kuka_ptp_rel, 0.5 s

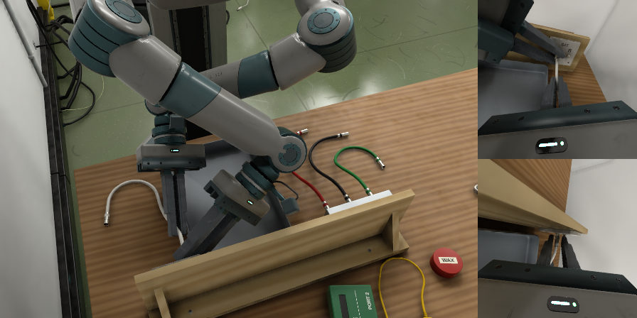R joints 93 0 -127 71 -114 101 -118, 744 -167 883, 35 -78 -51, 2 -54 84, 21. L joints 81 -5 -112 95 17 -84 133, 671 -174 861, 86 -14 -49, 5 -94 35, 6. Torso joints 678. Base. Camera 1097 -171 1578, -61 17 -77, 27 96 0

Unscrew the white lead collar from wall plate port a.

R: PTP_REL {A1 2.65, A2 6.02, A3 5.15, A4 6.76, A5 1.49, A6 -5.38, A7 2.49}
L: GRIP(0.0)
